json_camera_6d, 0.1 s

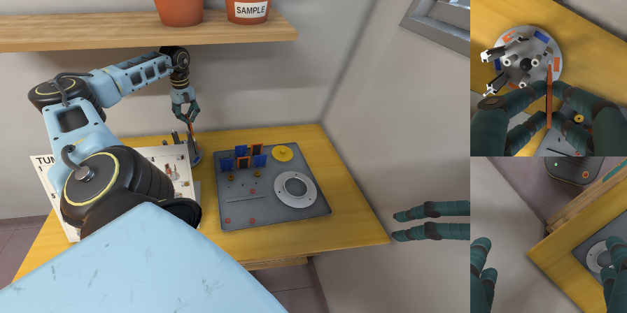R 331 141 282, 0 64 76, -85 -41 35, 112, tips 19 -66 131, 19 66 131, -19 66 131, -19 -66 131. L -184 -151 719, -2 65 76, 85 -39 36, 0, tips 19 9 130, 19 -8 131, -19 -8 130, -19 8 131. Base. Head 49 50. Camera 1468, 0 -64 -77
{"right": {"position": [0.331, 0.141, 0.282], "rotation": [-0.535, 0.647, -0.544, -0.845, -0.408, 0.345], "gripper": 0.112, "thumb": [0.019, -0.066, 0.131], "index": [0.019, 0.066, 0.131], "middle": [-0.019, 0.066, 0.131], "ring": [-0.019, -0.066, 0.131]}, "left": {"position": [-0.184, -0.151, 0.719], "rotation": [-0.527, -0.651, 0.546, 0.849, -0.387, 0.359], "gripper": 0.000, "thumb": [0.019, 0.009, 0.130], "index": [0.019, -0.008, 0.131], "middle": [-0.019, -0.008, 0.130], "ring": [-0.019, 0.008, 0.131]}, "base": [0.000, 0.000, 0.000], "head": [0.863, 0.871]}

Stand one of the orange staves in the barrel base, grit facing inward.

{"right": {"position": [0.330, 0.141, 0.282], "rotation": [-0.535, 0.647, -0.544, -0.845, -0.409, 0.344], "gripper": 0.112, "thumb": [0.019, -0.066, 0.131], "index": [0.019, 0.066, 0.131], "middle": [-0.019, 0.066, 0.131], "ring": [-0.019, -0.066, 0.131]}, "left": {"position": [-0.186, -0.141, 0.731], "rotation": [-0.528, -0.654, 0.543, 0.849, -0.401, 0.343], "gripper": 0.000, "thumb": [0.019, -0.003, 0.124], "index": [0.019, 0.012, 0.120], "middle": [-0.019, 0.009, 0.122], "ring": [-0.019, -0.009, 0.121]}, "base": [0.000, 0.000, 0.000], "head": [0.860, 0.870]}
